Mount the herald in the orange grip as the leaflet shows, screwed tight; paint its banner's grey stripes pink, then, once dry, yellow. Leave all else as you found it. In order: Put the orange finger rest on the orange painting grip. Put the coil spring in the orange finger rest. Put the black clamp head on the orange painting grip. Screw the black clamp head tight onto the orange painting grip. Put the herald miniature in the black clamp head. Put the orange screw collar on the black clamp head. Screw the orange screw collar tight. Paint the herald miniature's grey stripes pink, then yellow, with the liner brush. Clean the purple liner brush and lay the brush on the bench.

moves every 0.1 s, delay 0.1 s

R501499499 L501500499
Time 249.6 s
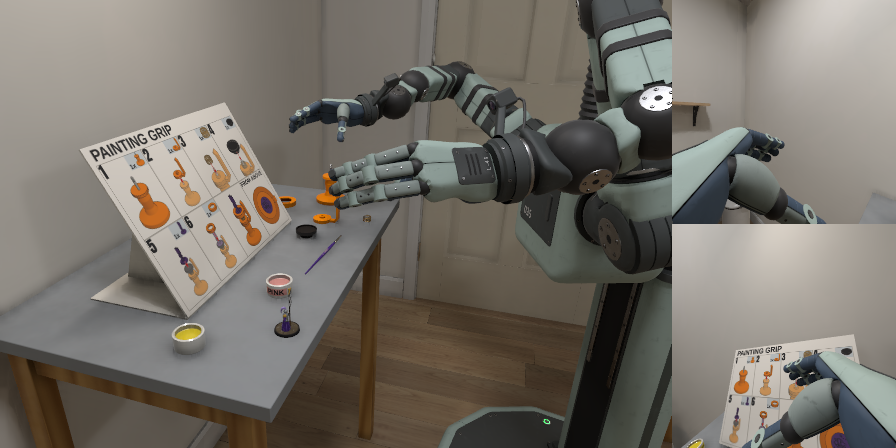C523 R491552487460537416409474532081t513490603i518589604m503590605r489590602e576541574 L509539367419546537556541571081t513510603i518411604m503411605r489410602e585497413

R501498500 L501498499
R501494500e499494500 L501494500e499495500
R501487500e499488500 L502488500e499488500
R501481499e499482500 L502482500e499482499
R502478499e499479499 L501478499e499480500
R501473499e500476499 L501473499e500479503
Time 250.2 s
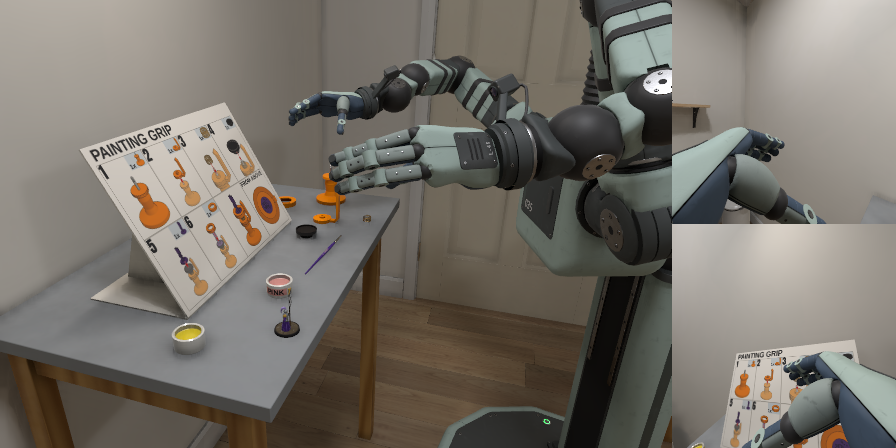C523 R491547487460537416409474532081t513490603i518589604m503590605r489590602e576537574 L509534367419546537556541571081t513510603i518411604m503411605r489410602e585493414

R501473499e500476499 L501473499e500479503
R501476500e500477499 L501476500e500479501
R502478500e500479500 L501479500e499479500
R501478499e499479500 L501479499e499479500
R501479499e499479500 L501479499e498479499
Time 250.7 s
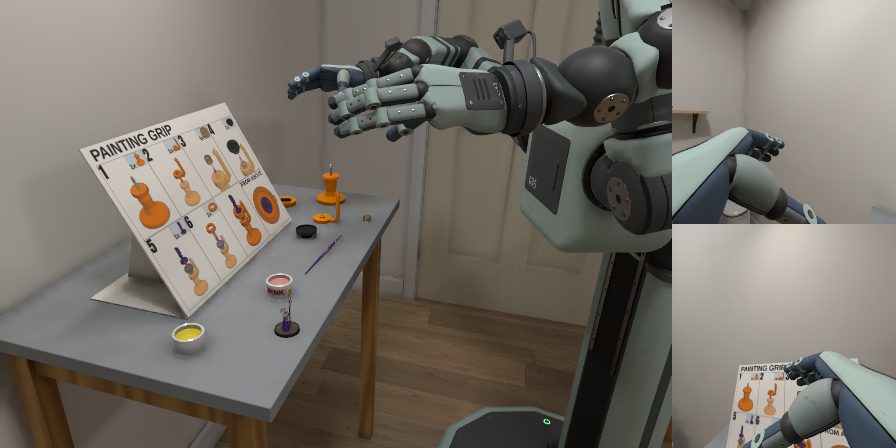C523 R491534487460537416409474532081t513490603i518589604m503590605r489590602e576525574 L509522367419546537556541571081t513510603i518411604m503411605r489410602e585482415

R501479499e499478500 L501479499e499478499
R501478500e500478500 L502478500e499478500
R501477500e500478500 L502477500e499478500
R502477500e499478500 L502477499e499478500
R502476499e499478500 L501477499e499478500
